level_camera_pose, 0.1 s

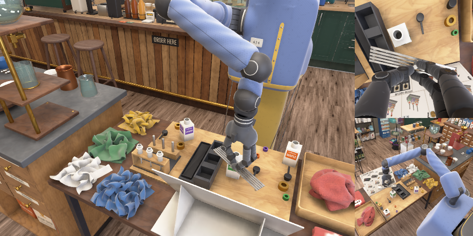R 206 635 650, 0 100 -1, 70 -1 -71, 0, tips 0 -10 176, 15 15 178, -15 2 175. Base. Camera 803, -1 56 83, 100 1 0
R552659412500600499570499429000t500500500i500500500m500500500 B500500500

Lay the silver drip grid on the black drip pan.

R542663423500600500552500414000t500511494i500485494m500498498
